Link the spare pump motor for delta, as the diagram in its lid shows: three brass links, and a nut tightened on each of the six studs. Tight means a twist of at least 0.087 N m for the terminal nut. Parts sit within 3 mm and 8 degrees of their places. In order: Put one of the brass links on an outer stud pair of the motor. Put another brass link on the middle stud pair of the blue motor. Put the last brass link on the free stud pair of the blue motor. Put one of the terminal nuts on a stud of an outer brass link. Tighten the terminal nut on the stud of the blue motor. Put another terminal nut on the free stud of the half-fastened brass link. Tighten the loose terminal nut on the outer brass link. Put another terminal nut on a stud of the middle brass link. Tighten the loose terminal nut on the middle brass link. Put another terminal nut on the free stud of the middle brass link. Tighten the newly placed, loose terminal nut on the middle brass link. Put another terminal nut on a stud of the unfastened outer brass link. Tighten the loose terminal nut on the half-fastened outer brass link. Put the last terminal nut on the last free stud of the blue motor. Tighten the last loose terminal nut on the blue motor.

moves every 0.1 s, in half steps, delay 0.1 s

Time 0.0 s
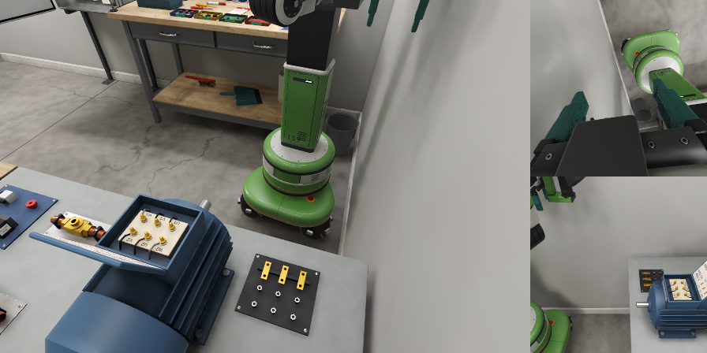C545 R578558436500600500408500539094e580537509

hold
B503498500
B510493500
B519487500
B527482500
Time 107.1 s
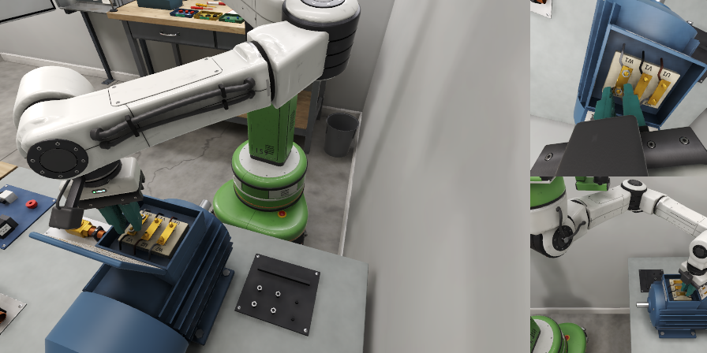C545 R442602319500600500596500527016e518533350

R510496529500476500500
R510500527502476500500
R507502522502474500500
R503506514500474500500
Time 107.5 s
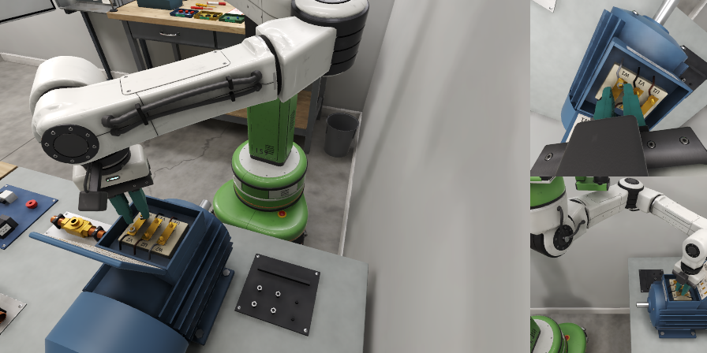C545 R444602325500600500588500547016e521533352

R500508506500476500500
R500512502500476500500
R500512500500476500500
R500508500500484500500
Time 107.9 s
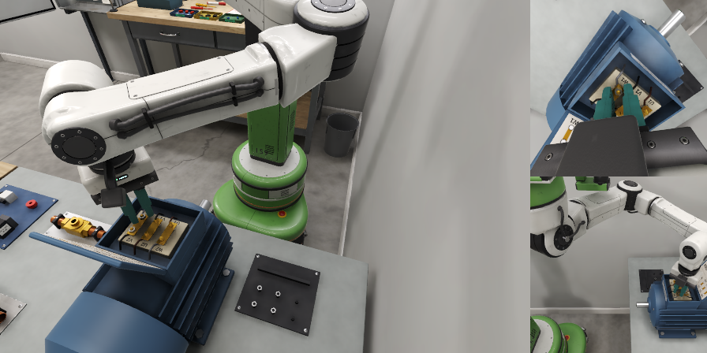C545 R444604325500600500580500560016e521536353

hold
hold
R500500500500500500484
hold
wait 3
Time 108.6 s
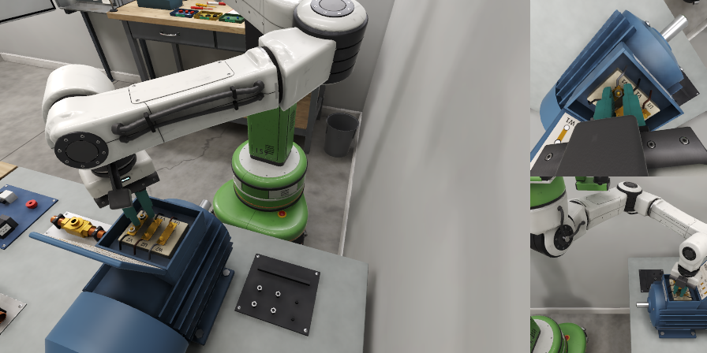C545 R444604325500600500578500562015e521536353

hold
hold
R500498502500524500500
R500498502500558500500e498486496
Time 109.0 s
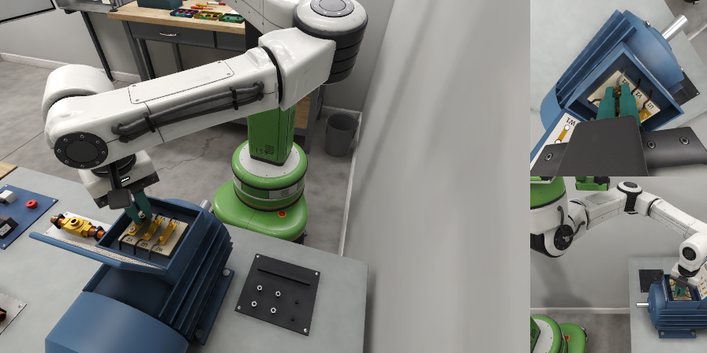C545 R444604325500600500579500561009e521536353

R500498502500568500500
R500498500500560498500
R500498500500538500500
R500498502500516500500
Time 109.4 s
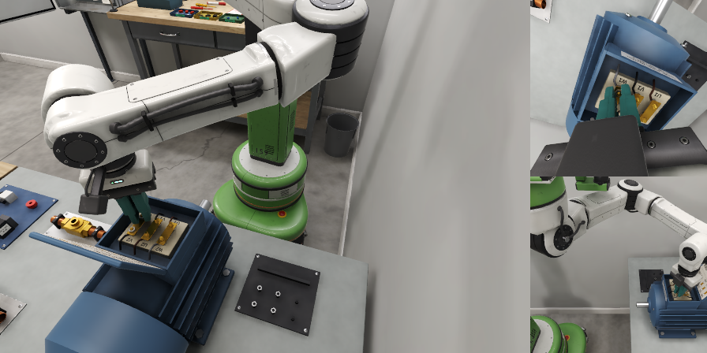C545 R444604325500600500598500522010e521534352

hold
hold
R500498502500500500510
R500498502500500500508
hold
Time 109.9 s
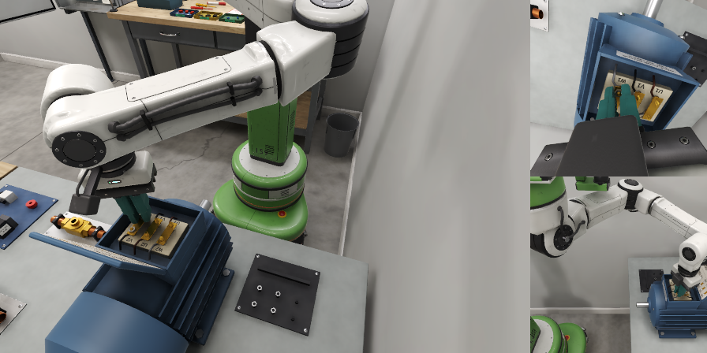C545 R444604325500600499598500519010e521534352

hold
hold
R500500500
R500496500
R500482500e500506502
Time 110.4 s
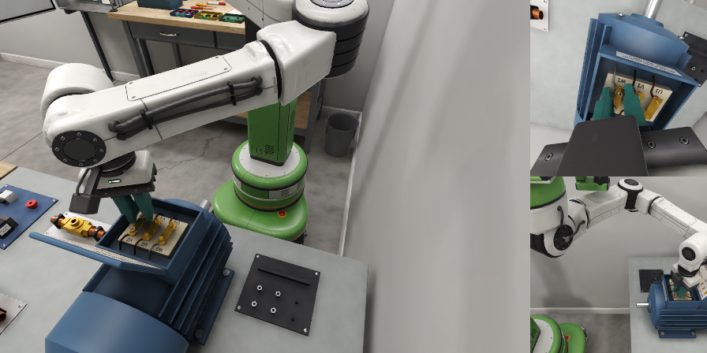C545 R444603325500600500598500519018e521534352

R510468497500496500500e509512510
R534460494500484500500
R565460488500468500500e546496537
R599472482500450500500e564504558
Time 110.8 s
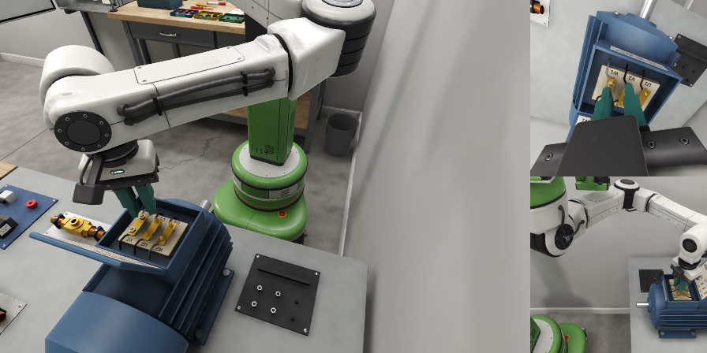C545 R454596323500600500594500535018e527534356

R621494477500430500500e568514572
R629516476500410500500e562516574
R625536477500394500500e550528571
R617556479500386500500e538540566
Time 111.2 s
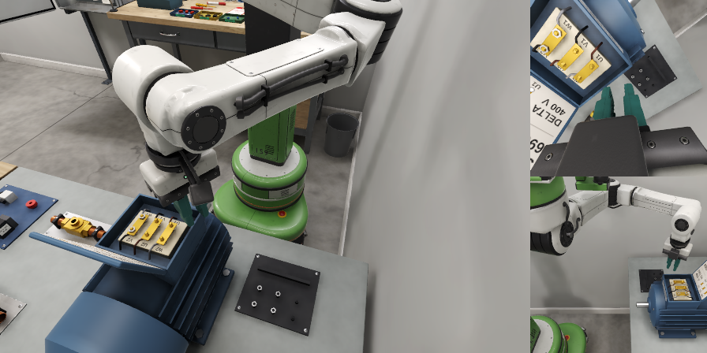C545 R477599319500600500559500581018e540538372

R609574480500384500500e524562563
R595592482500384500500e509576556
R581604485500382498500
R565614488500382498500
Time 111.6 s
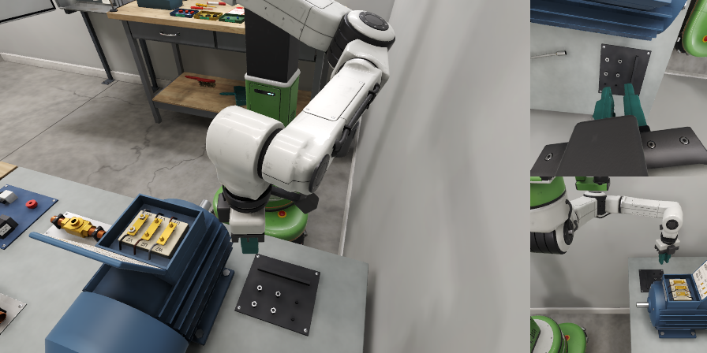C545 R498618315500600500476500597018e543553384

R551622489500386498500
R538626492500396500500e467576520
R526624494498410500500e465568514
R516610497498430498500
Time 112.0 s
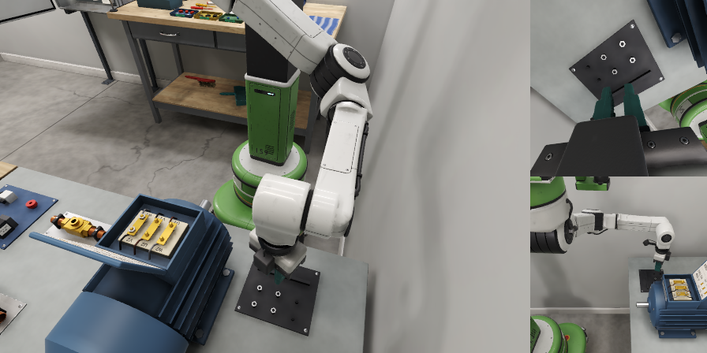C545 R507644313499600500415499553018e536569389

R506592498500452498500
R502568498500472500500
R500548498498486500500
R500530500
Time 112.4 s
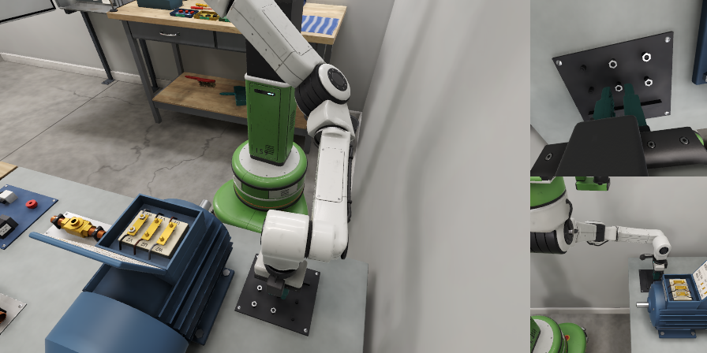C545 R508660313500600500405500530018e530577389

R498516500
R500506500
hold
hold
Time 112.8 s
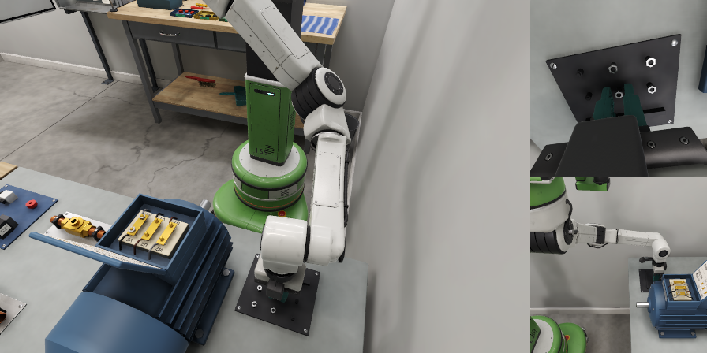C545 R508662313500600500405500530018e529578389

R500500500500500500482
hold
hold
hold
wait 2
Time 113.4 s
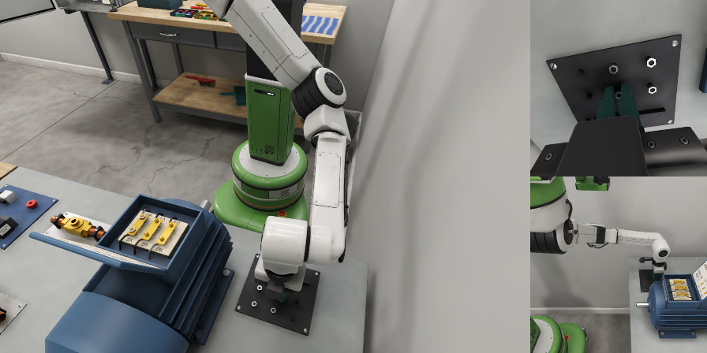C545 R508662313500600500405500530009e529578389

R500498500
R500488500
R500472500500498500500
R498446502500492500500
R496420502500482500500e526472504
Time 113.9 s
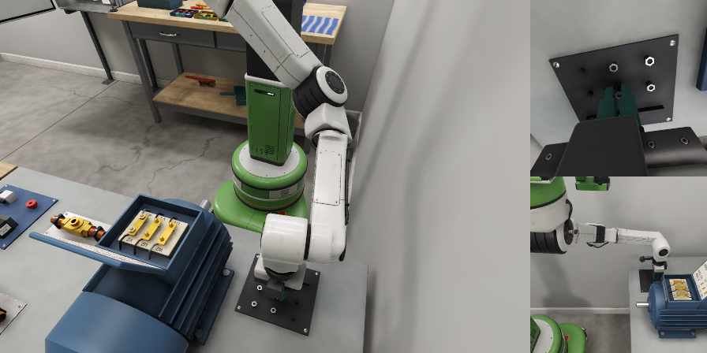C545 R508658313500600500404500529009e531577390

R490396503502468500500
R484378503502456500500
R472372504500440500500
R462372506500426500500e509478487
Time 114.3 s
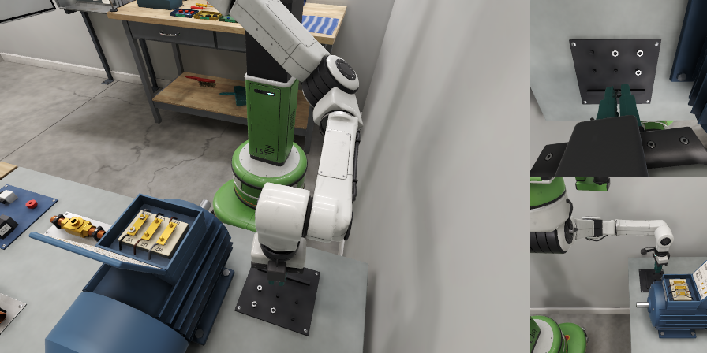C545 R506635313500600500400500503009e536571390

R448382509502412500500e499484478
R439392512502404502500e486496471
R427404512500400502500e476506463
R415416515500400500500e463512454
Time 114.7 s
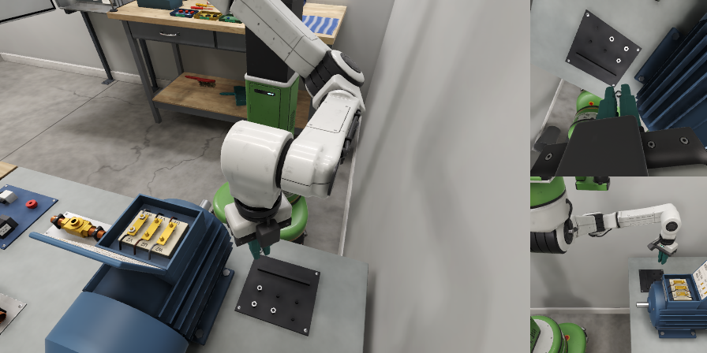C545 R492608316500600500425500434009e534569385

R403428518502404500500e455510447
R391442518502414500500e458494440
R383460519500424500500e466476436
R383480519500436500500e470466436
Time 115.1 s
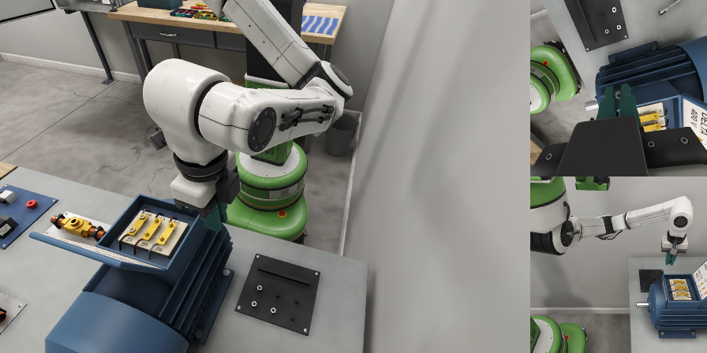C545 R473597319501600500473500404009e526568372

R393498518500450502500e473464443
R417516515500464502500e479468457
R443526511500478502500e488474473
R472530506500490502500e499484488
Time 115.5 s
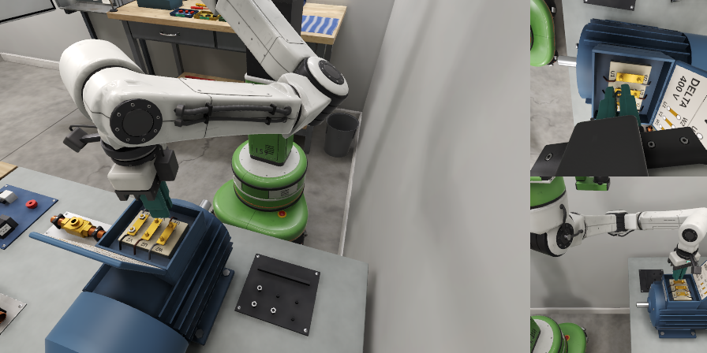C545 R452598323501600500507500400009e521561362

R492524500e504492500
R500514500e504498502
hold
hold
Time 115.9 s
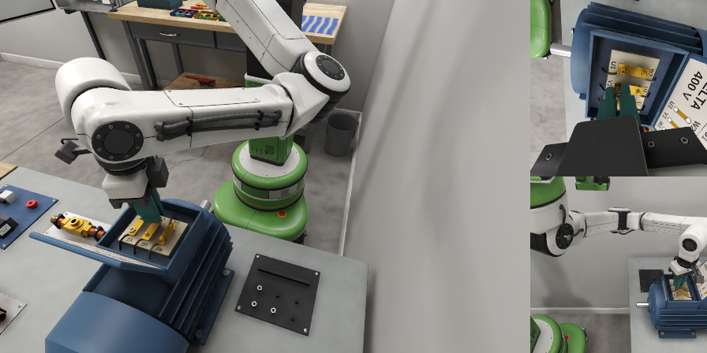C545 R451602323500600500508500400009e522560362

hold
R500502500e502494500
R500506500e504488498
R500508500e508484498
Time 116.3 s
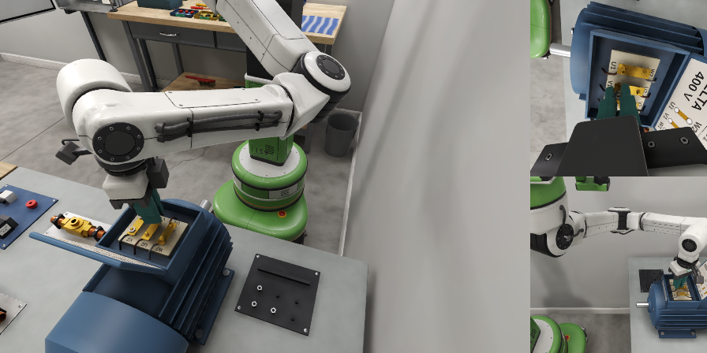C545 R451602323500600500508500400009e522558362

R500508500e506486498
R502506500e504492500
R500506500500508500500
R500502500500548500500
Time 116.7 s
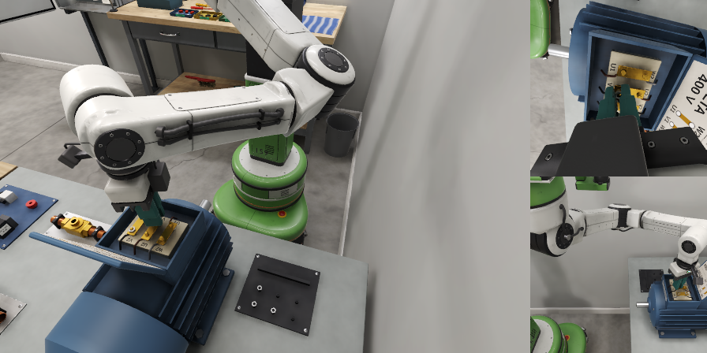C545 R451604323500600500506500400009e523557362

R500500500500592500500e508472492
R500500500500614500500
R500500500500618500500e507464490
R500500502500618500500
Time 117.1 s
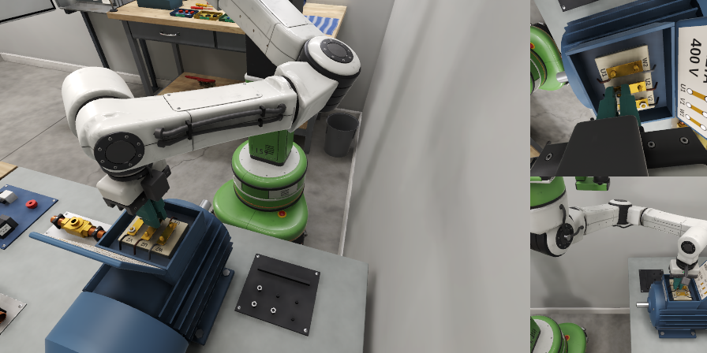C545 R451604323500600500436500423009e525550360

R500500502500618500500e506468492
R500500502500618500500
R500500502500618500500e504468492
R500498502500618500500
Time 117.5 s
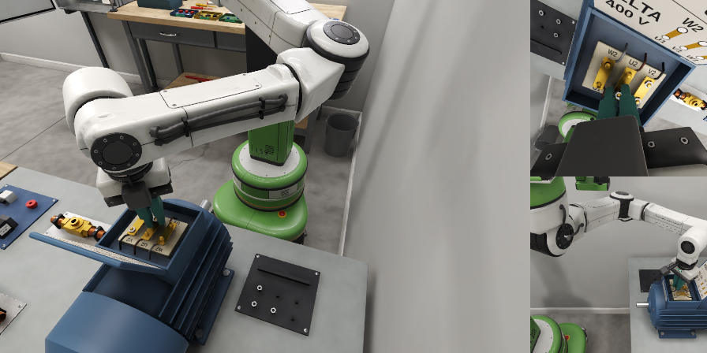C545 R451604323500600500400500499009e526544358

R500498500500616500500
R502498500500616498500
R502498500500616500500
R500498500500618500500
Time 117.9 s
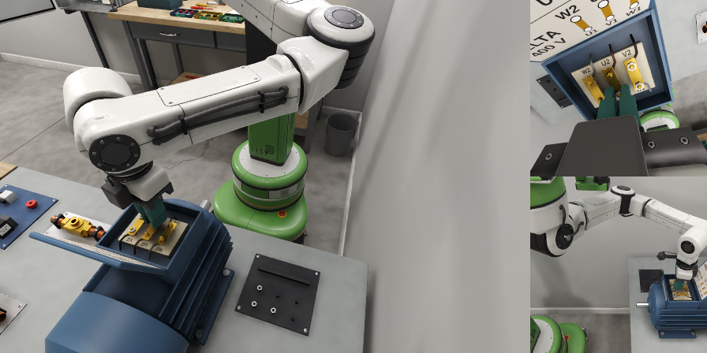C545 R451604323500600500426500568009e526540357

R500498500500618500500
R500498500500620500500
R500498500498620500500e500474494
R502498500498618500500
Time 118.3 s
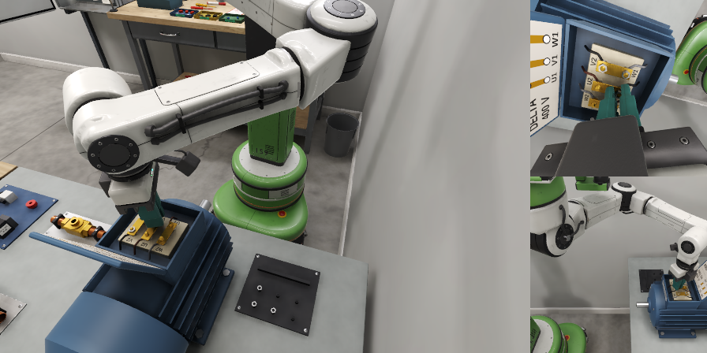C545 R451604323500600500515500599009e526536356

R502498500500618500500
R500498500500618500500
R500498500500620500500e500510502
R500498500500620500500e500520504
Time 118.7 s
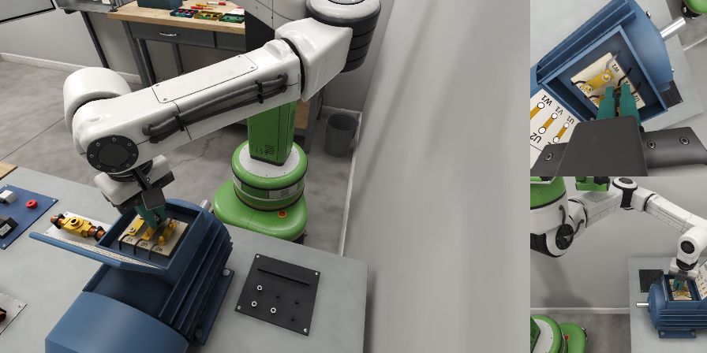C545 R451604323500600500579500561009e526534356

R500498500500618500500
R500498500500618500500
R500498500500614500500
R500498500500576500500e502502502
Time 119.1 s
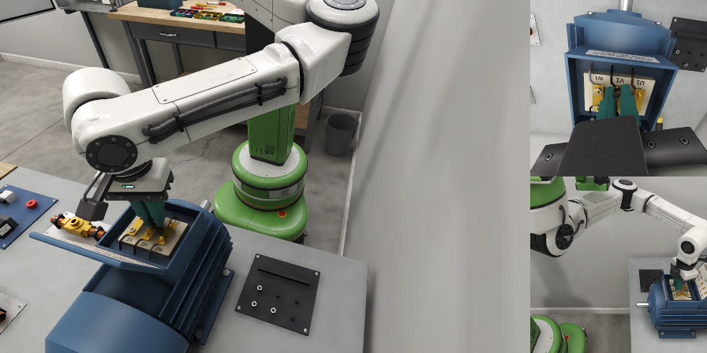C545 R451604323500600500598500479009e526534356

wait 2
R500498500500500500500
hold
R500498500500500500510
R500498500500500500507
hold
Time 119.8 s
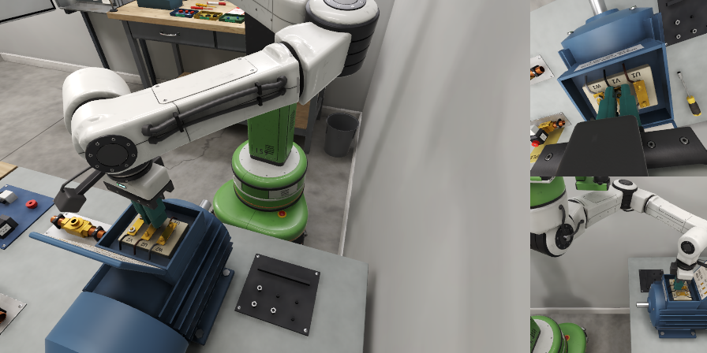C545 R451604323500600500590500457009e526535356

hold
hold
hold
R500500500500496500500
R500500500500456500500
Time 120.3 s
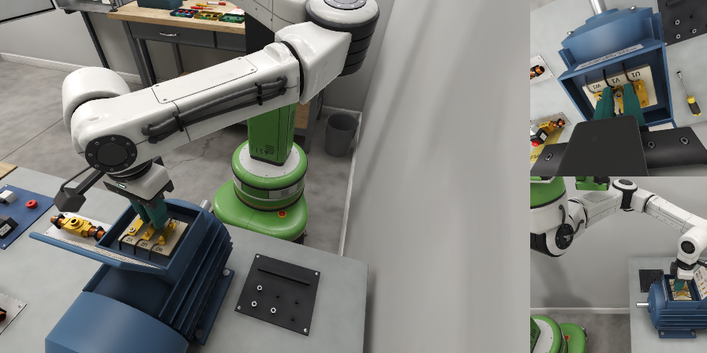C545 R451604323500600500591500458016e526535356

R500500500498410500500
R500500500498388500500e502520506
R500500502500382500500
R500500502500382500500
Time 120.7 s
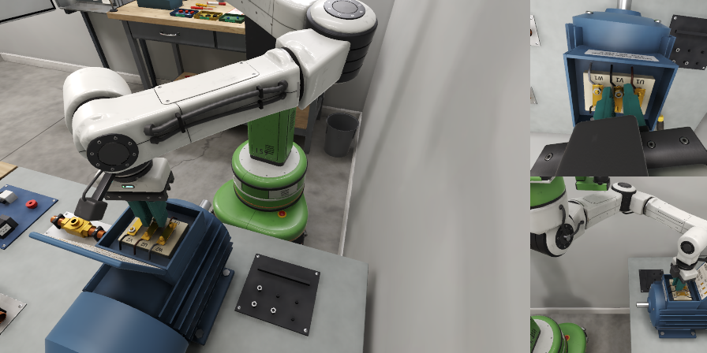C545 R451604323500600500598500520016e526540357

R500500502500382500500e498524506
R500500500500380500500
R502500500500380500500
R500500500500382500500e498526508
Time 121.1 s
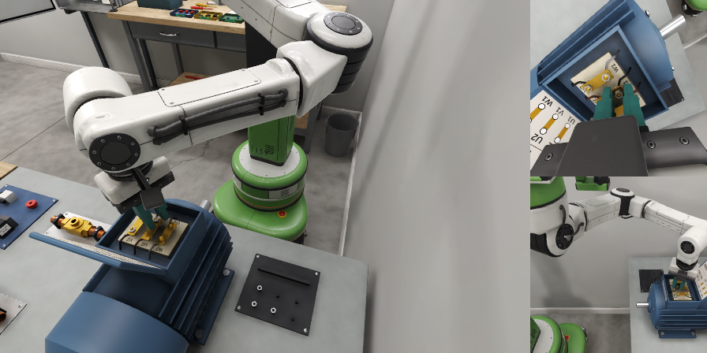C545 R451604323500600500547500588016e526546359

R500498502500382500500
R500500502500382500500
R500500500500380500500
R498500500500380500500e490530507
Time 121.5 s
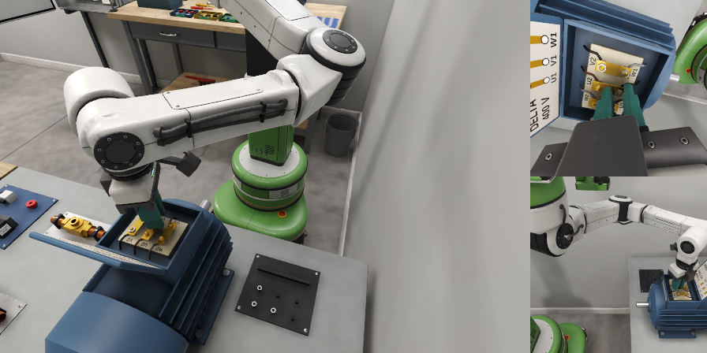C545 R451604323500600500453500588016e525553361

R498500502500382500500
R500498500500382500500
R500500500502382500500e486536509
R500500500500382500500
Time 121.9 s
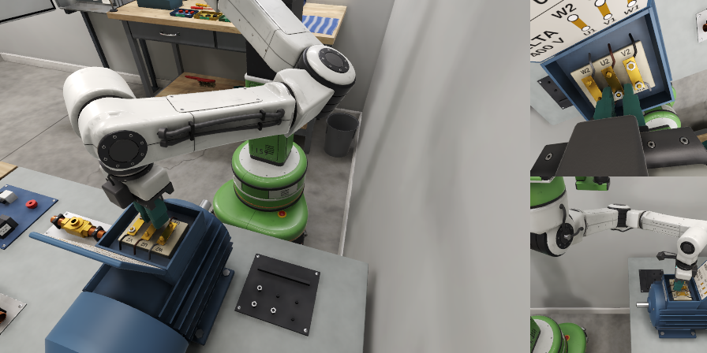C545 R451604323500600500402500521016e522560363

R498500500500382498500
R500500500500380500500e481538509
R500500500500380500500
R502498500500382500500
